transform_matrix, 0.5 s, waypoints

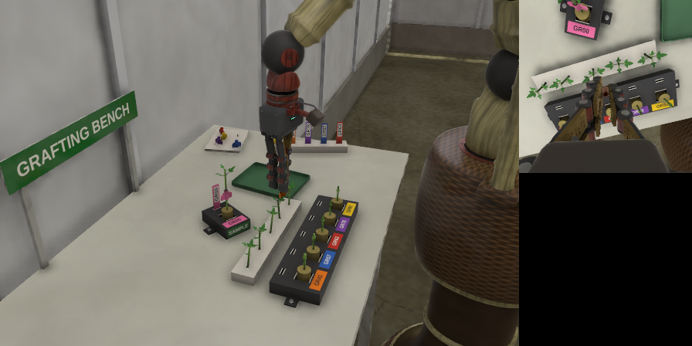R 349 467 147, 0 0 -100, 6 -100 0, 9. Base. Camera -208 1210 669, 56 -68 -48, -77 -63 -1
matrix: 0.998 0.060 0.003 0.349 0.060 -0.998 -0.002 0.467 0.003 0.002 -1.000 0.147; gripper: 0.009
base: 0.000 0.000 0.000

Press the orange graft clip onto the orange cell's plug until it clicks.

matrix: 0.956 0.292 -0.001 0.215 0.292 -0.956 0.007 0.578 0.001 -0.007 -1.000 0.150; gripper: 0.006
